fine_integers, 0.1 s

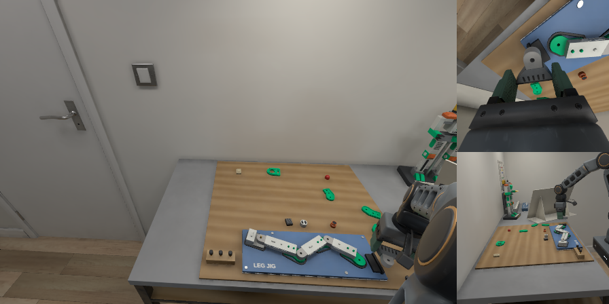R 364 -242 91, 0 0 -100, 39 92 0, 63. Base. Camera 28 173 622, 82 6 -57, 7 -100 0
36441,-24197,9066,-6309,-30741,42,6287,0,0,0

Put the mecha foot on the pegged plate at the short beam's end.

36312,-23513,8969,-11223,-29305,35,5289,0,0,0
